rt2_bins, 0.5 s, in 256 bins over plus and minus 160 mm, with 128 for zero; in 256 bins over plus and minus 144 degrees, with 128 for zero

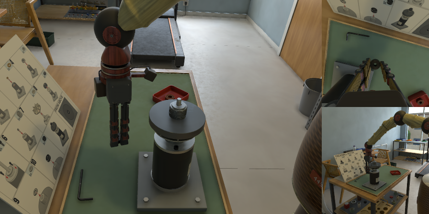R 709 -209 93, 1 0 -100, 6 -100 0, 32. Base. Camera 790 340 568, -27 -77 -57, -95 29 6

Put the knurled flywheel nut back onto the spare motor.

0 116 140 195 128 128 160 254 128 128 128
